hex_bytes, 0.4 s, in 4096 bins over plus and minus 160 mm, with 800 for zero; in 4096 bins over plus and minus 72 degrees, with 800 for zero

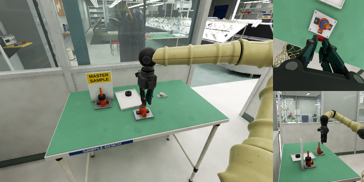R 51 389 548, -1 100 1, 94 0 35, 15. Camera 531, 0 52 85, 100 0 0

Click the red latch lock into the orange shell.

7EF80DB1E7FD801895F11
